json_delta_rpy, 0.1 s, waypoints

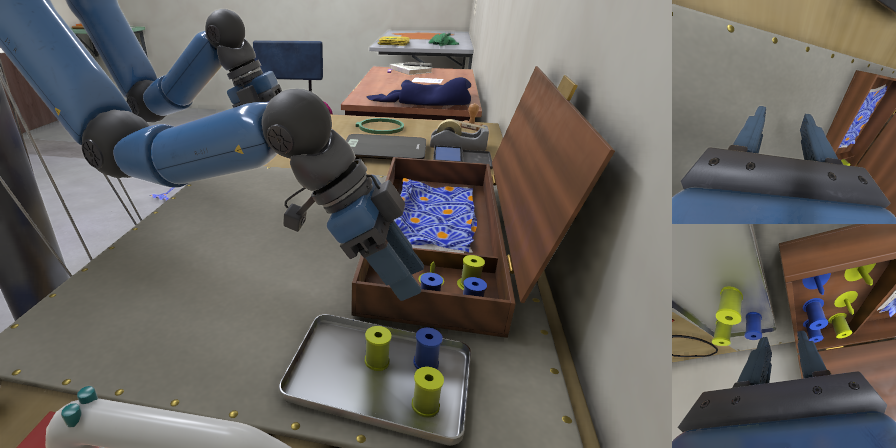R 635 -609 89, 55 -22 -81, 38 92 0, 38. L 499 -105 113, 36 -14 -92, 86 -34 39, 50. Base. Camera 477 -1044 411, 14 87 -48, 99 -16 -1

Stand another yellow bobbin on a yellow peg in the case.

{"right": {"position": {"x": -43.9, "y": -41.0, "z": -6.7}, "rotation": {"roll": 0.0, "pitch": 0.0, "yaw": 3.5}, "grip": 0.45}, "left": {"position": {"x": 0.4, "y": 0.7, "z": 0.4}}}
